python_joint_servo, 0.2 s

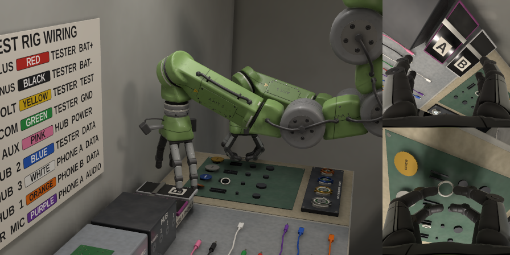R joints -18 0 51 54 132 132 -73, 516 -57 833, 1 0 -100, -74 -67 0, 25, tips 18 -21 131, 18 20 131, -18 14 128, -18 -13 129. L joints 24 -25 87 53 116 153 -117, 434 357 932, 1 0 -100, 88 -48 1, 126, tips 18 74 147, 18 -74 147, -18 -74 147, -18 74 147. Torso joints 701. Base. Camera -363 1279 1412, 61 -74 -29, -77 -64 2
right.servo_j([-0.307, -0.002, 0.886, 0.942, 2.300, 2.298, -1.269])
right.gripper.move(0.025)
right.move_thumb(0.018, -0.021, 0.131)
right.move_index(0.018, 0.020, 0.131)
right.move_middle(-0.018, 0.014, 0.128)
right.move_ring(-0.018, -0.013, 0.129)
left.servo_j([0.419, -0.430, 1.515, 0.918, 2.028, 2.663, -2.035])
left.gripper.move(0.126)
left.move_thumb(0.018, 0.074, 0.147)
left.move_index(0.018, -0.074, 0.147)
left.move_middle(-0.018, -0.074, 0.147)
left.move_ring(-0.018, 0.074, 0.147)
torso.move(0.701)
base.move(0.000, 0.000, 0.000)

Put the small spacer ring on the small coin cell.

right.servo_j([-0.322, -0.204, 1.021, 1.060, 2.233, 2.396, -1.321])
right.gripper.move(0.010)
right.move_thumb(0.018, -0.017, 0.129)
right.move_index(0.018, 0.013, 0.128)
left.servo_j([0.419, -0.431, 1.515, 0.920, 2.028, 2.663, -2.035])
